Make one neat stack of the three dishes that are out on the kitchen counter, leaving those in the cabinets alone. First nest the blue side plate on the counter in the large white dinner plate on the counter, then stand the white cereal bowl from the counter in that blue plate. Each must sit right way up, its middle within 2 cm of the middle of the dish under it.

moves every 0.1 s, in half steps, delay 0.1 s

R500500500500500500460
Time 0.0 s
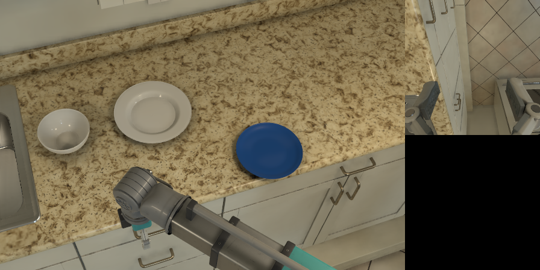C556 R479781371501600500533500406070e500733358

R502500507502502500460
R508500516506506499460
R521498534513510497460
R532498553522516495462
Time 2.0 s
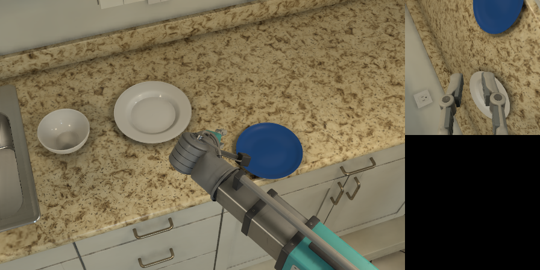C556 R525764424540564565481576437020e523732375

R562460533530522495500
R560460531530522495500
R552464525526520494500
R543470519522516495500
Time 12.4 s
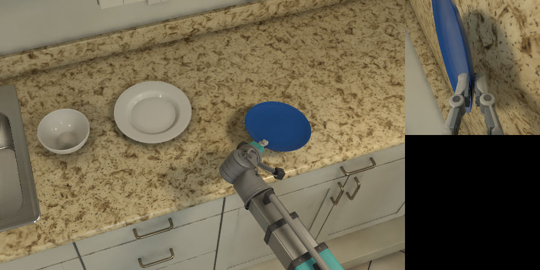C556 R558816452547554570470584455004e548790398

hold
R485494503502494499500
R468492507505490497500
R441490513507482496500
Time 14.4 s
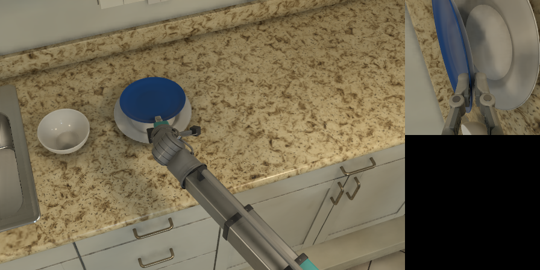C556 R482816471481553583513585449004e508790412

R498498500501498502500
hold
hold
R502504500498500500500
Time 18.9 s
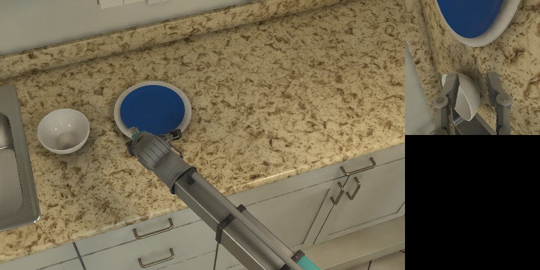C556 R465808452464565567531576443030e500776402

R408498482502468500500
R412496483501470502500
R425496486500474502500
R441498490500480502500
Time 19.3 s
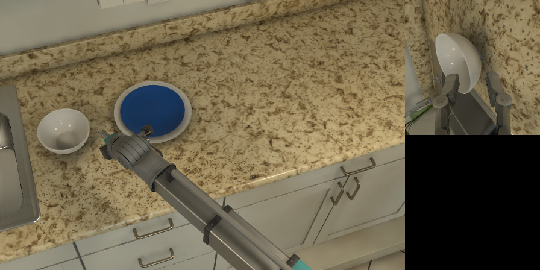C556 R445808448450565557543576452030e488776403

R461498493500486500500
R477500494502490500500
R489500495
hold
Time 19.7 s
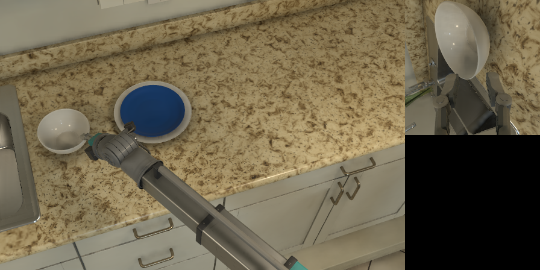C556 R436808446443564551548577457030e482776405

R500498500
hold
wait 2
R494508507495500495500
R488518514488500489500
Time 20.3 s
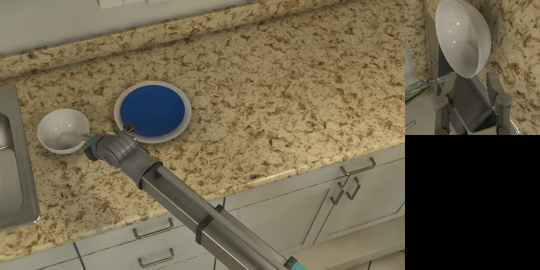C556 R435808446443564551548577458030e482776405

R483528521484500482500
R480534522480500479500
R482536522479500476500
R485536519477500474500
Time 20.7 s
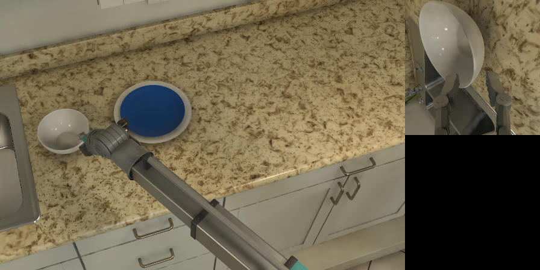C556 R432813450451575544556566450030e474776412

R488532514477500474500
R489526510479500476500
R494520507482500481500
R497516503485500484500
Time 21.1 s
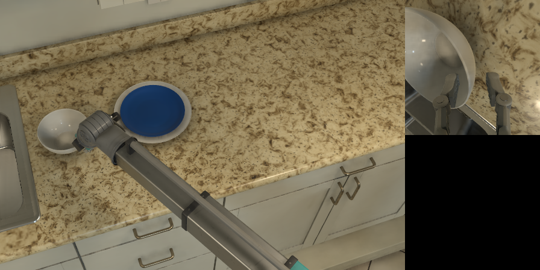C556 R429820453466589530567545441030e464776422

R498510501490500489500
R498504501496500493500
R500502500
hold
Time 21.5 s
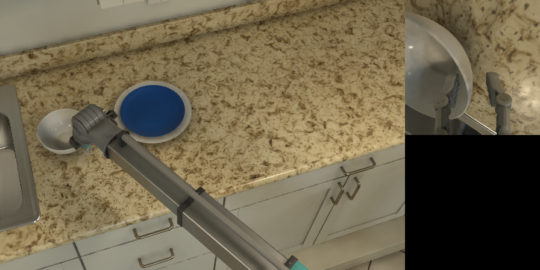C556 R429822454474594523570535438030e460776426

hold
R500498500498500500470
hold
hold
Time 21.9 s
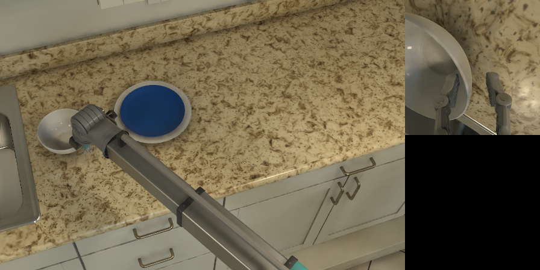C556 R429822453475594523570534437030e459776426

hold
hold
R500500500
hold
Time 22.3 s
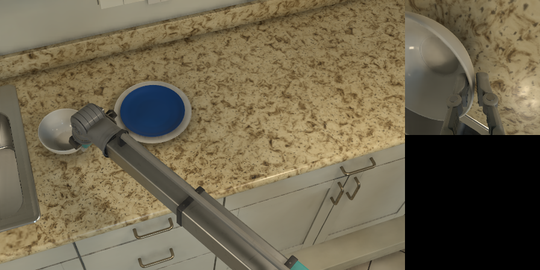C556 R429822454475594522570534437005e459776427

hold
hold
hold
R500496500
R500482500e502484499
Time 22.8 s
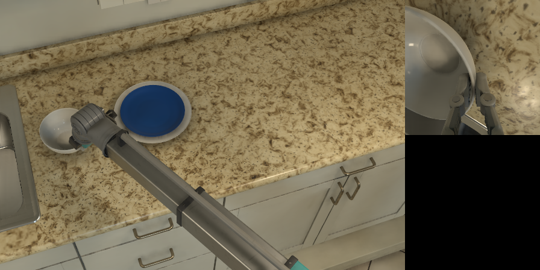C556 R429822454475594522570534437004e459776427

R500464500e502466499
R500450500501500502500e503456497
R502446499e505454495
R502454499e503458497
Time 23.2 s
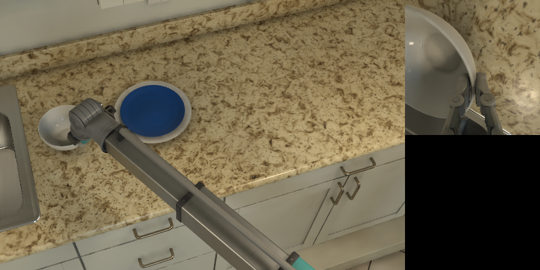C556 R428816454475594522570533437004e459770427

R500468500e500472498
Re500490500
hold
hold
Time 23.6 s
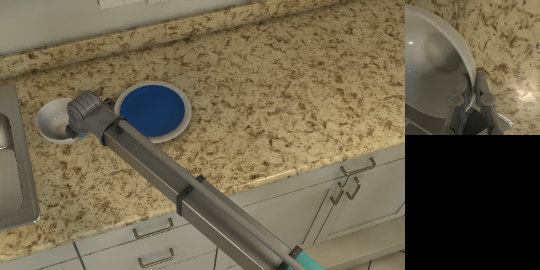C556 R429809454475594522570534437004e459763427

hold
R514498503
R530498511501502502500
R555498521501504502500
